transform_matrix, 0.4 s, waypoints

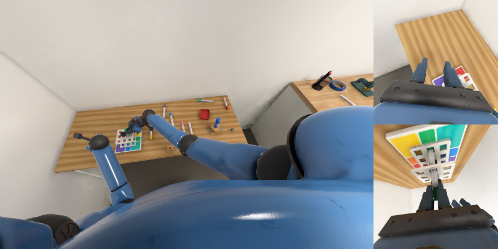R 574 249 141, 10 76 -64, -99 13 0, 15. L 514 424 187, 45 54 -71, 76 -65 0, 42. Base. Camera 96 -18 872, 50 -14 -86, -27 -96 0
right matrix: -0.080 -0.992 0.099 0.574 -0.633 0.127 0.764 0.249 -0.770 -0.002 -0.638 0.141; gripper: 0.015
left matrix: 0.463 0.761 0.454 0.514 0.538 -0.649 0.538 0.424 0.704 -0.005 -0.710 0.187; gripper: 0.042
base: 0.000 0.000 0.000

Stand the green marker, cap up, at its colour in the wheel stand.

right matrix: -0.076 -0.992 0.100 0.574 -0.642 0.126 0.756 0.249 -0.763 -0.006 -0.646 0.141; gripper: 0.030
left matrix: 0.463 0.761 0.454 0.515 0.538 -0.649 0.538 0.424 0.704 -0.005 -0.710 0.188
